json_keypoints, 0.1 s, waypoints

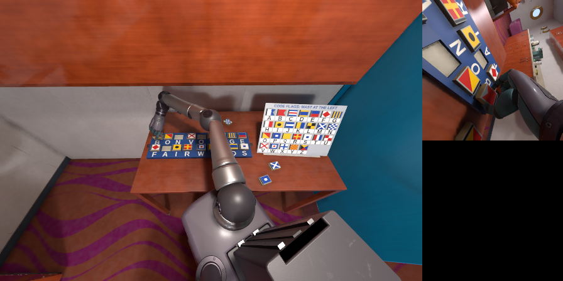R 665 144 47, 22 39 -90, -88 48 -1, 24, tips 15 20 124, 15 72 125, 7 45 63, -10 42 56, -22 42 51. Base. Camera 8 118 747, 52 -29 -81, -48 -88 0
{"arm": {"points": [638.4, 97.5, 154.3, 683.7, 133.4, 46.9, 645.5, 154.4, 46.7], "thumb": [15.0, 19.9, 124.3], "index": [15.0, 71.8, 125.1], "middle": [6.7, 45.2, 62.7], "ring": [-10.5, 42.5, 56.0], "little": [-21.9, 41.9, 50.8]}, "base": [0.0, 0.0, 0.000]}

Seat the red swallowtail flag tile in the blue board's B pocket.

{"arm": {"points": [639.7, 97.9, 148.0, 678.6, 137.2, 40.5, 653.5, 151.1, 40.3], "thumb": [16.1, 33.5, 121.3], "index": [17.2, 58.4, 122.4], "middle": [6.7, 44.5, 62.7], "ring": [-10.1, 42.1, 56.3], "little": [-21.0, 40.9, 51.4]}, "base": [-0.3, 0.2, 0.000]}
